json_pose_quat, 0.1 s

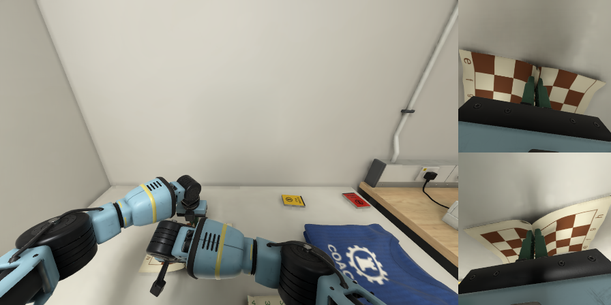R 463 148 895, 33 -2 -94, 3 100 -1, 4. L 609 146 891, 11 0 -99, -4 -100 -1, 4. Base. Head 0 25. Camera 148 0 1439, 91 0 -42, 0 -100 0
{"right": {"position": [0.463, 0.148, 0.895], "rotation": [0.170, 0.012, 0.985, -0.006], "gripper": 0.004}, "left": {"position": [0.609, 0.146, 0.891], "rotation": [0.003, -0.998, 0.019, -0.054], "gripper": 0.004}, "base": [0.000, 0.000, 0.000], "head": [0.001, 0.437]}

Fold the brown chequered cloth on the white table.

{"right": {"position": [0.463, 0.146, 0.914], "rotation": [0.170, 0.008, 0.985, -0.005], "gripper": 0.000}, "left": {"position": [0.610, 0.148, 0.909], "rotation": [0.003, -0.999, 0.010, -0.050]}, "head": [0.000, 0.440]}
